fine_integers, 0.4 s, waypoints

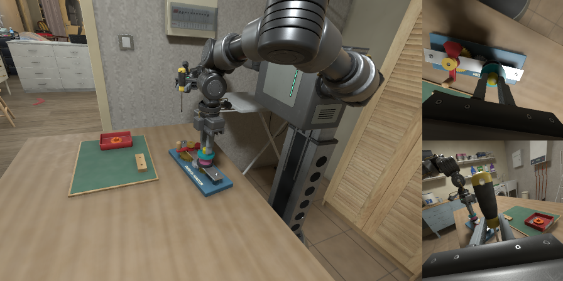R 478 -233 217, 45 89 -4, 89 -45 0, 26. L 472 140 116, 0 0 -100, -24 97 0, 23. Base. Camera 672 700 462, -32 -82 -47, -95 32 8
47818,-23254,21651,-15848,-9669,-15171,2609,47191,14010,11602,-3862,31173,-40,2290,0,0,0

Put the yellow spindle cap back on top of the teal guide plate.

47861,-23244,21623,-15847,-9664,-15169,0,47190,13987,10222,-3870,31188,-44,0,-3,-1,-3
